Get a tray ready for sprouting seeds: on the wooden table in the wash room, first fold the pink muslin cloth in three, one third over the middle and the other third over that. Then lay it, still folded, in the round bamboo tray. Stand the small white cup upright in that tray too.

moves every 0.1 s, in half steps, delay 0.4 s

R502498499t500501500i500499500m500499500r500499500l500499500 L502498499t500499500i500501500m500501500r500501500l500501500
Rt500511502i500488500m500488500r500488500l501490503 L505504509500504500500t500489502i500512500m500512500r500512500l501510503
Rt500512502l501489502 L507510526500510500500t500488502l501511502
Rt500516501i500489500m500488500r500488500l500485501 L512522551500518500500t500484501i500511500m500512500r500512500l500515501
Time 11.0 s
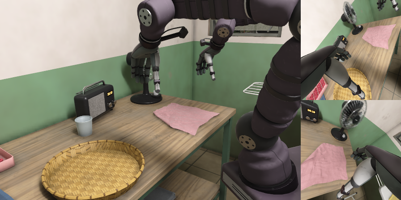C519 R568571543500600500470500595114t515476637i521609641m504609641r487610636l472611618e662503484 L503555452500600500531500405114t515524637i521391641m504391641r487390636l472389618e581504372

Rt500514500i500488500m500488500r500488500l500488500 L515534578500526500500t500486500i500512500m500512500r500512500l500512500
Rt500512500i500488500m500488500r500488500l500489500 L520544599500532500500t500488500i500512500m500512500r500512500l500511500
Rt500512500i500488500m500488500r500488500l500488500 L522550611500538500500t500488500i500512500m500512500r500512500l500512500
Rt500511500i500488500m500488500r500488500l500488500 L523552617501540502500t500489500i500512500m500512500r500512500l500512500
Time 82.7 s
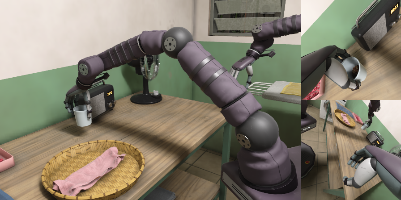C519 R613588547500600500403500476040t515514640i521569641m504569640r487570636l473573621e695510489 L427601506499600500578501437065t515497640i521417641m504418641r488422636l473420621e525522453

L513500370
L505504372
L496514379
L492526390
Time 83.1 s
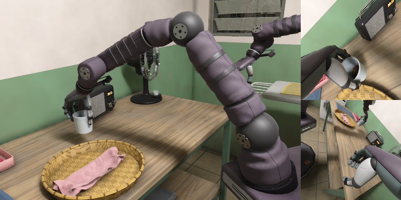C519 R613588547500600500403500476040t515514640i521569641m504569640r487570636l473573621e695510490 L432600485499600500578501437065t515497640i521417641m504418641r488422636l473420621e530511438

L494550421
L496566452t501490499i499506499
L498568480
L501556493
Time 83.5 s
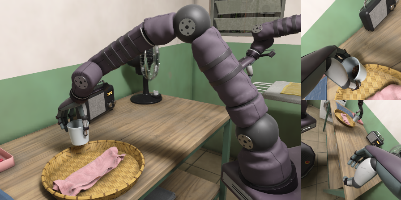C519 R613588547500600500403500476040t515514640i521569641m504569640r487570636l473573621e695510490 L433601464499600500578500437065t515497640i521417641m504418641r488422636l473420621e532507425

L502540499
L504528498
L504516498
hold
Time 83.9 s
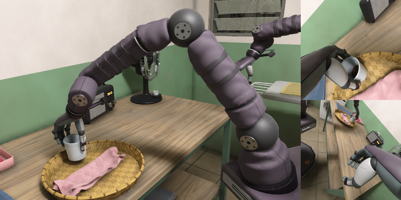C519 R613588547500600500403500476040t515514640i521569641m504569640r487570636l473573621e695510490 L432612456500600500578500437065t516497640i521416640m504417641r488422636l473420621e528510423

hold
L502498499
hold
hold
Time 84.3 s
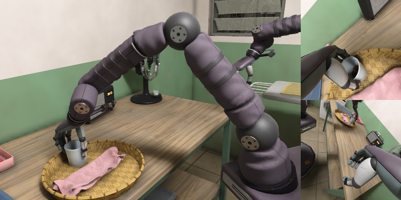C519 R613588547500600500403500476040t515514640i521569641m504569640r487570636l473573621e695510490 L432617455500600500578500437065t516497640i521416640m504417641r488422636l473420621e525512424

Lt500495500i500504500m500502500
Lt499500500i500501500m500501500
Lt500502500i500498500m500498500r500498500l500498500
Lt500504500i500496500m500496500r500495500l500495500
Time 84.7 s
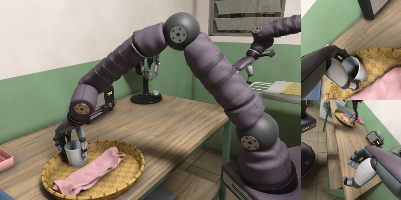C519 R613588547500600500403500476040t515514640i521569641m504569640r487570636l473573621e695510490 L432617455500600500578500437065t516497640i521416640m504417641r488422636l473420621e525512425

Lt500512500i500489500m500489500r500485500l500489500
Lt500518500i500484500m500485500r500482501l500480500
Lt500514500i500490500r500484500
Lt500506500
hold
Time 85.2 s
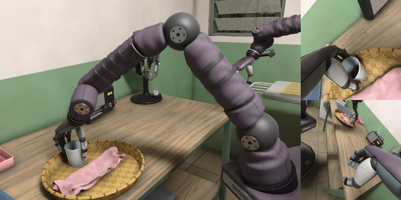C519 R613588547500600500403500476040t515514640i521569641m504569640r487570636l473573621e695510490 L432617455500600500578500437072t516500640i521413641m504414641r488418636l473416621e525512425

hold
L502488499
L502470499
L502450499
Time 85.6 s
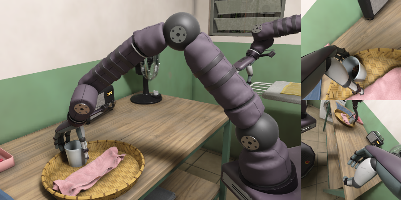C519 R613588547500600500403500476040t515514640i521569641m504569640r487570636l473573621e695510490 L432617455500600500578500437101t515516640i521400641m503400641r487400636l473398621e525512425

L502432499
L499422494
L489416483
L472418465
L451424444
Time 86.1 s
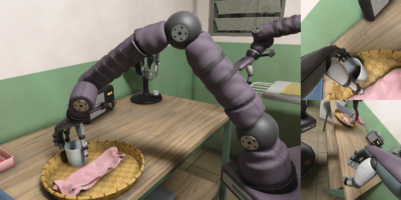C519 R613588547500600500403500476040t515514640i521569641m504569640r487570636l473573621e695510490 L432614455500600500578500437101t515516640i521400641m503400641r487400636l473398621e526510424

L437428430
L431430424
L439438431
L451450444
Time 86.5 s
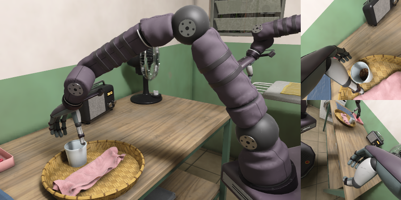C519 R613588547500600500403500476040t515514640i521569641m504569640r487570636l473573621e695510490 L430600453500600500578500437101t515516640i521400641m504400641r487400636l473398621e530508421

L469466464
L485482481
hold
hold
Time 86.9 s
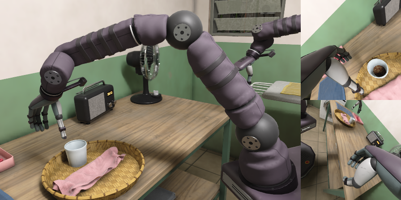C519 R613588547500600500403500476040t515514640i521569641m504569640r487570636l473573621e695510490 L418589441500600500578500437101t515516640i521400641m504400641r487400636l473398621e525511421

hold
hold
hold
hold
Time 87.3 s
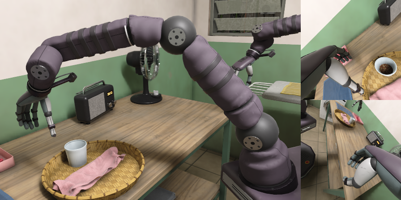C519 R613588547500600500403500476040t515514640i521569641m504569640r487570636l473573621e695510490 L414585437500600500578500437101t515516640i521400641m504400641r487400636l473398621e522514421

hold
hold
hold
hold
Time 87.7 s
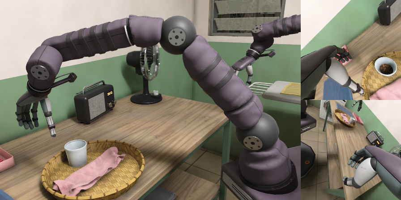C519 R613588547500600500403500476040t515514640i521569641m504569640r487570636l473573621e695510490 L414585437500600500578500437101t515516640i521400641m504400641r487400636l473398621e522514421

hold
hold
hold
hold
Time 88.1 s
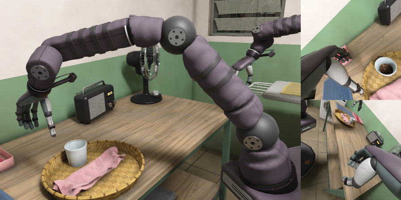C519 R613588547500600500403500476040t515514640i521569641m504569640r487570636l473573621e695510490 L414585437500600500578500437101t515516640i521400641m504400641r487400636l473398621e522514421

done
